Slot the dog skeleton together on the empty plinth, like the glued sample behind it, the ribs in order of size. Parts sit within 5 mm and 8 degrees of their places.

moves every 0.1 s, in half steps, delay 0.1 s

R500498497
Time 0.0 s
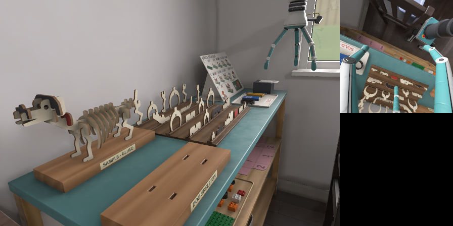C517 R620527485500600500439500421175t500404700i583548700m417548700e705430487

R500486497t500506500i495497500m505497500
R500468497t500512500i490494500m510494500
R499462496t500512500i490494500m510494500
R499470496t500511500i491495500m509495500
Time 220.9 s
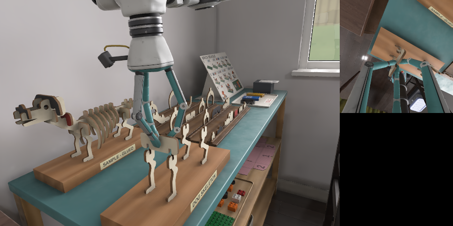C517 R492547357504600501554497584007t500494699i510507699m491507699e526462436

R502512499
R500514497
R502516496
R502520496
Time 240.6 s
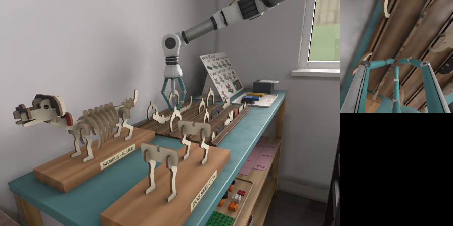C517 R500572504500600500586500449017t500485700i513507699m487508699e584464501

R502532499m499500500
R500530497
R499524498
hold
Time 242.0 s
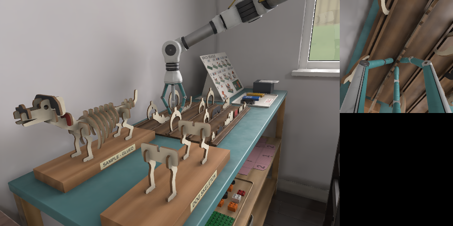C517 R500578504500600500585500448022t500482700i516509699m486509699e582467499

Ri489494501m510492501
Ri490494501
Rt500509498i490493500m510491500
Rt500514496i491493498m508491498
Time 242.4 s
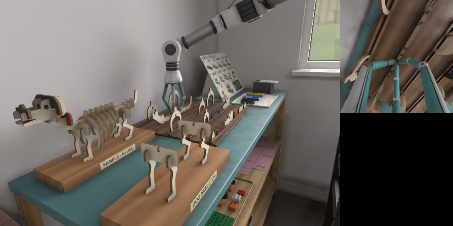C517 R500578504500600500585500448008t500491700i509506701m491506701e581467499

Rt500518494i493493496m507491496
hold
hold
Rt500506497i507498498m496498498
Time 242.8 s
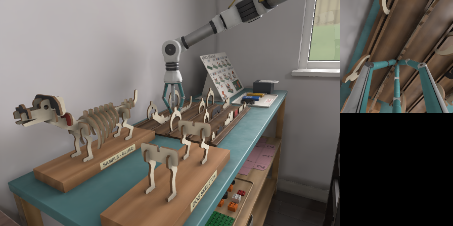C517 R500578504499600500585501448004t500493700i506507700m493507700e581467499

Rt500509495i510497497m494497497
Rt500511494i512495497m492495497
Rt500513494i509492499m492492498
Rt500515495i503489501m495489500
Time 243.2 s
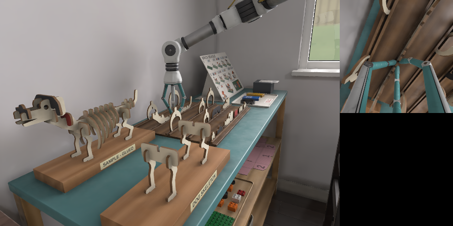C517 R499578504499600500585501448011t500494698i514508698m489508698e581467499

Rt500516495i496486502m499487502
R506498498
R503482498t500505500i490497501m508496501
R504460495t500508499i486496499m512496499
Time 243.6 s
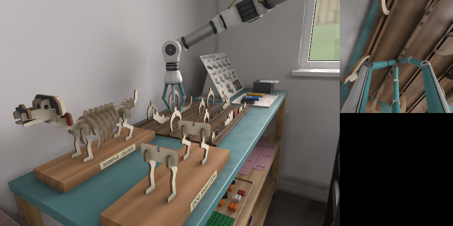C517 R500578504499600500585501448012t500493699i514506700m486507700e582467499

R502424483t500512498i483496497m515495498
R503394468t500514495i488493494m512492495
R504386439t500516493i497492495m506490494
R504394412t500515492i505490496m499490495
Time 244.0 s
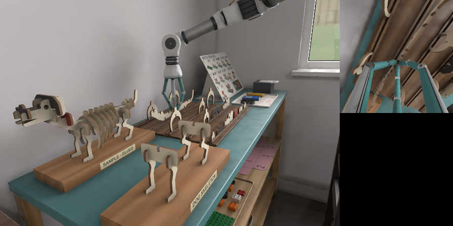C517 R500569502499600500585501448004t500494701i504509701m494508702e584464501

R502416386
R501438369
R503458358
R502470353e466490488
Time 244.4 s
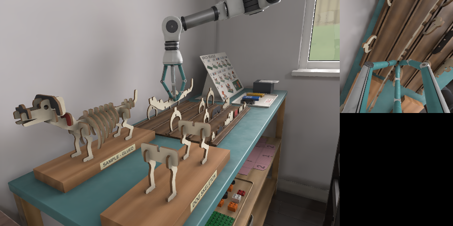C517 R500555487499600500585501448005t500495699i506509698m494508698e586460502

R502476350
R502478350
R503480352
R503478352
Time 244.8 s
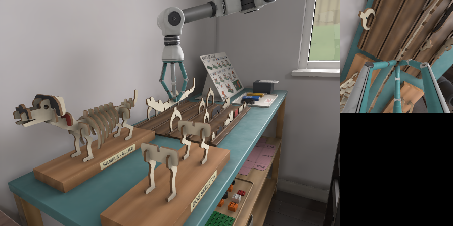C517 R500551464499600501585501448005t500495699i506508698m494508698e580458500

R502478350
R504480349499498498500
R502480350e422498454
R502480350
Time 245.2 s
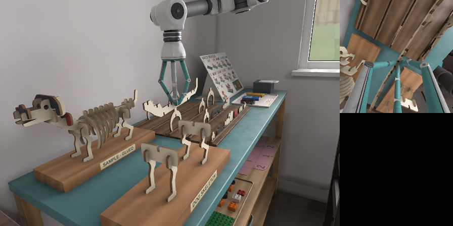C517 R501548441500600501585501448005t500495699i506508698m494508698e570459494

R503478352
R503480352
R502480350
R502480350
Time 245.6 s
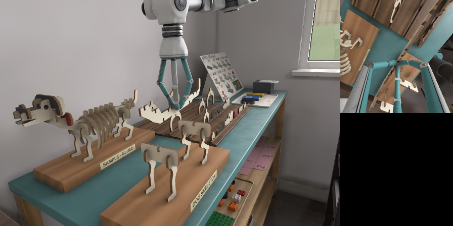C517 R501545417500600500586500449005t500495699i506508698m494508698e556459485

R502480350
R503482352
R504486359e430496410
R504492369e437500410
